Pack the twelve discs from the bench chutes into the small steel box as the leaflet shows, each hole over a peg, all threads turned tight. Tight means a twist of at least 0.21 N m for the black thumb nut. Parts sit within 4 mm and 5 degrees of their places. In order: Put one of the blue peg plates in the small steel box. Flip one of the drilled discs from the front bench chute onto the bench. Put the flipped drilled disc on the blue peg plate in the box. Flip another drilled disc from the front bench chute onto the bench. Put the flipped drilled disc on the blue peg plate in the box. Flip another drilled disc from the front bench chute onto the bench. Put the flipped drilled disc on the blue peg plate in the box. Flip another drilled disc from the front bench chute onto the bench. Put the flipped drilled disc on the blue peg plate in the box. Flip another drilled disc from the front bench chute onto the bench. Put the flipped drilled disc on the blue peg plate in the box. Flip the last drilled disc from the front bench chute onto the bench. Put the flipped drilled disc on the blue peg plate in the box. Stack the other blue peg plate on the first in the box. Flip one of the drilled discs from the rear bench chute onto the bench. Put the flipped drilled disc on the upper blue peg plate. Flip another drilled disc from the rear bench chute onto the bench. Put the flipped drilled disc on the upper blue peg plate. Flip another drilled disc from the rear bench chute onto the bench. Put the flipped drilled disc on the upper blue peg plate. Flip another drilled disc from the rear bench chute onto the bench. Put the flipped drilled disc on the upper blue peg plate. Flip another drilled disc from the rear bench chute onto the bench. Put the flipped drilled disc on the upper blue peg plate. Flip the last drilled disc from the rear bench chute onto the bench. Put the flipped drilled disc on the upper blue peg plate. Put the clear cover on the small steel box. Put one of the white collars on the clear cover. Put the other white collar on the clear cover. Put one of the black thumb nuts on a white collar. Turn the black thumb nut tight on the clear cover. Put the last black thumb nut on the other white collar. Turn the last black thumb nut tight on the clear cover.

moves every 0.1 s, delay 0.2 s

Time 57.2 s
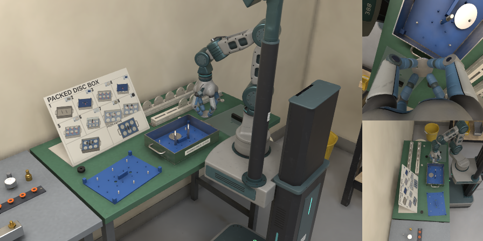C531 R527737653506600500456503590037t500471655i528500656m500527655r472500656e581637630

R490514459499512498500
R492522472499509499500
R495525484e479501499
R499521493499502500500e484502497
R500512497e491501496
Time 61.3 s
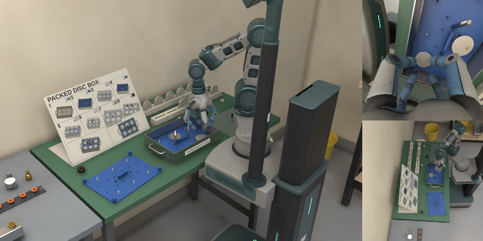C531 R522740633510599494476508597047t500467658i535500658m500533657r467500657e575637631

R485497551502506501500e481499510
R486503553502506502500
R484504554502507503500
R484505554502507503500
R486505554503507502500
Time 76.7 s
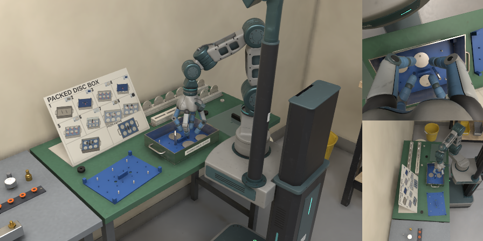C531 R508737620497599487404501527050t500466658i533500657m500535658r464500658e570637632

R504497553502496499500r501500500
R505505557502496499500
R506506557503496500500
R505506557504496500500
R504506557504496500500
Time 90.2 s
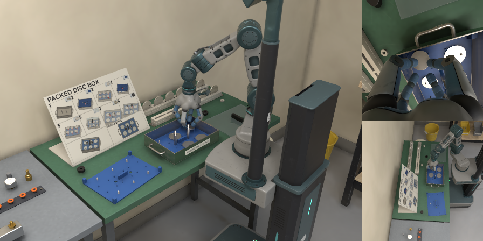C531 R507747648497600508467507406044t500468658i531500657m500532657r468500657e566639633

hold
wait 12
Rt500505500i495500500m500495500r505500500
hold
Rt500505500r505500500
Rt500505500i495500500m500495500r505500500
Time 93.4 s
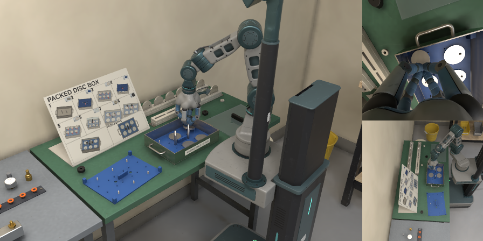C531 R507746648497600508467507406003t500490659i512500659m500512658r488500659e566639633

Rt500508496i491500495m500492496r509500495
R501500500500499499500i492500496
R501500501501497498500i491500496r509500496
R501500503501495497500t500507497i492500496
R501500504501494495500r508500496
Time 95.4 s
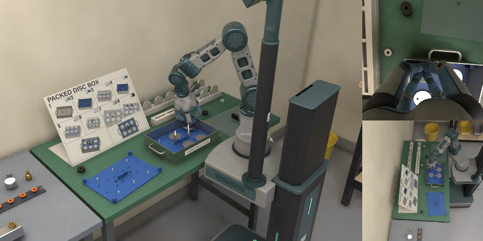C531 R510749654521596518506517402001t500490658i512500658m500511658r488500658e551642633

Rt500504498
hold
hold
Rt500504497
Ri495500497r505500496
hold
Rt500504498r505500497
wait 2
R500502501
R500503501
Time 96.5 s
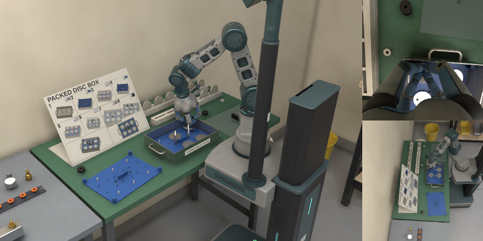C531 R510750654521596518506517402001t500490658i512500658m500510658r488500658e551642633

R500503500
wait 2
R500502499t500503498
R500502498
R500501497500499500500
R499501497r504500497
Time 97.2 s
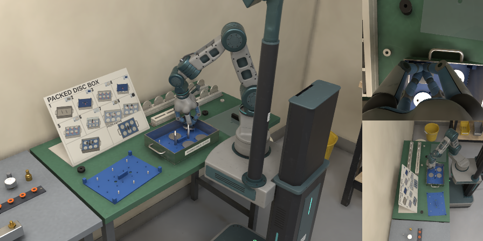C531 R510751654521596518506518402001t500490657i512500658m500510658r488500657e550642633

R499501497r504500498
R499501497m500495498
R498501497i496500497r504500498
R498501497t500499500i499500500m500498500r498500501
R499501497i499500500
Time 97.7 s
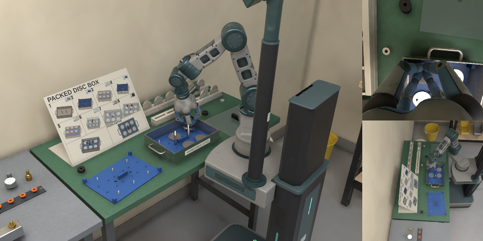C531 R510751653521596519507518402001t500490657i512500657m500510657r488500657e550642633

Ri499500500
Rr501500500
hold
Rt500496500i502500499m500500499r497500499
Rt500499498i498500497m500495496r502500497
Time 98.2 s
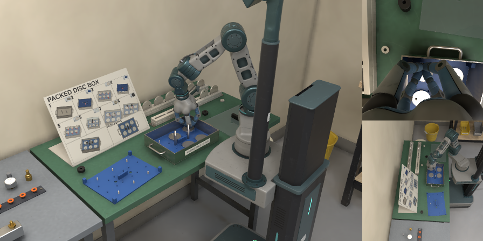C531 R509751652521596519507518402003t500488658i513500658m500510658r486500658e550642632

Rt500503497i492500495m500490494r507500495
Rt500507496i489500493m500488493r510500494
Rt500506497i490500494
Rt500502500i496500498m500495497r503500498
Rt500499501i499500500m500498499r499500500
hold
Ri499500499
Rt500501500i497500498m500496498r503500499
Rt500504498i492500495m500492495r508500496
Rt500505497i490500495m500490494r510500495
Ri492500496m500491495r508500496
Rt500499501i499500500m500499499r501500500
Rr499500500
Ri500500499r500500499
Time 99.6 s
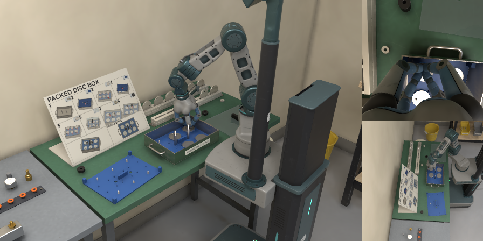C531 R509751652521596519507518402002t500488656i514500656m500509656r486500656e550642632

Ri499500499
Rt500503498i495500497m500494497r505500498
Rt500506497i490500495m500490495r510500496
hold
Rt500499500i499500499m500498499r501500500
hold
Rm500499499
Rt500501500i499500499m500498499r501500499
Rt500503499i495500498m500494497r505500498
Rt500506497i490500495m500490494r509500495
hold
Rt500500501i499500499m500498499r501500499
Ri499500500m500499500r499500500
Ri499500500r501500500
Rr501500500
Rt500503498i495500497m500494496r505500497
Rt500506497i490500495m500490494r510500495
Rt500503498i493500497m500493496r507500497
Rt500499500i499500500m500499500r501500500
hold
Rm500499499
hold
R500500500501500501500t500503499i495500497m500495497r505500497
R501501499504500504500t500506497i491500495m500490495r509500495
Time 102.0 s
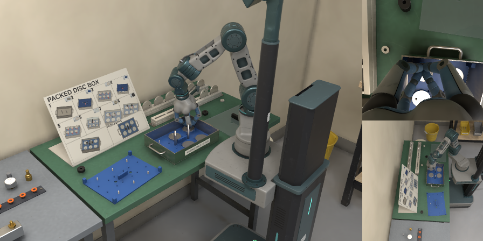C531 R509751652521596519507518402001t500489656i514500656m500509656r486500656e550642632

R502501498507500507500t500503499i494500497m500494497r506500497
R502502498506500505500t500499501i499500500m500499500r501500500
R501502500
R500502500m500499499
R500502500t500501499i498500499
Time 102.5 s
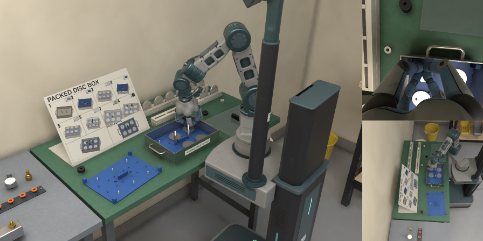C531 R510752652514596526505525403000t500490656i514500656m500509656r486500656e553641631

R500501498t500503498i494500497m500494497r506500497
R500501497t500506496i490500494m500490494r510500494
R499501496t500503499i494500497m500494497r506500497
R499501495t500499501i499500500m500499500r501500500
R498501495501500500500i499500500
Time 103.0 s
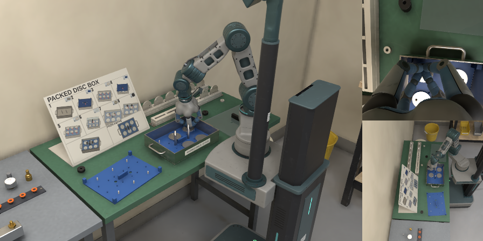C531 R510752651514596525505525403000t500491655i513500656m500507655r487500655e552641631

R500500500501500500500i499500499m500500499
R500500500t500501499
hold
hold
Rt500501500
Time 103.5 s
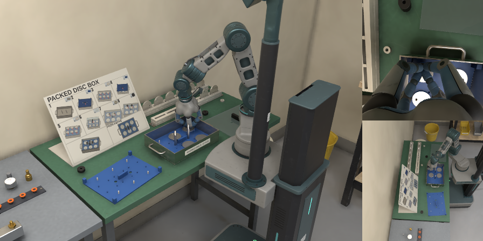C531 R510752652514596525505524403000t500490656i515500656m500508656r486500656e553641631

Rr502500499
Ri497500499
Rt500504498i492500496m500494497r507500496
Rt500501500i497500499m500499500r502500499
Rt500501500
hold
Rm500499499
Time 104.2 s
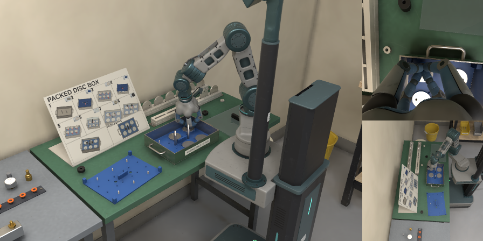C531 R510752651514596525505525403000t500490657i514500656m500508656r486500656e553641631

hold
hold
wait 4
Rr503500499
Ri497500499
hold
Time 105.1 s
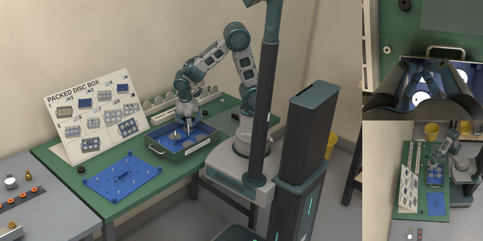C531 R510752652514596525505524403000t500490657i514500656m500508656r486500656e553641631

hold
hold
Rt500502499
Rm500498499
hold
hold
hold
hold
Ri496500498
hold
hold
Ri496500499
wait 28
R500500499501499500500
R501499499502495499500
R501498499502490498500
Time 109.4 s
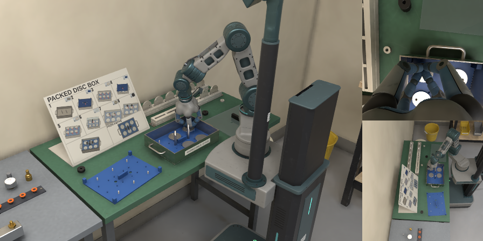C531 R510752652514596525505525403000t500490657i514500657m500508656r486500657e553641631

R500497498502486498500
R500497497502485498500
R501497495502484498500
R501498494502484497500
R500499494501485497500
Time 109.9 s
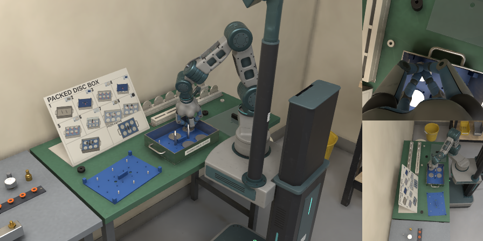C531 R510751650510595531529527408000t500490657i514500657m500508656r486500657e555640629

R499500495501486498500
R500502497501490499500
R501503498
R500503500
R500502500
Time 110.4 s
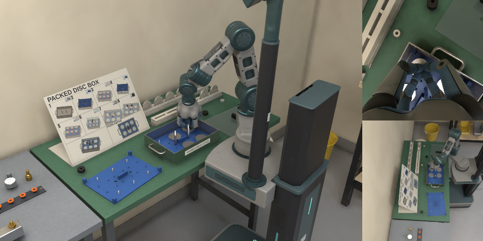C531 R510751648506594535548528417000t500490657i514500657m500508656r486500657e555639628

R500502500500500500500
hold
R500501499
R499501498
hold
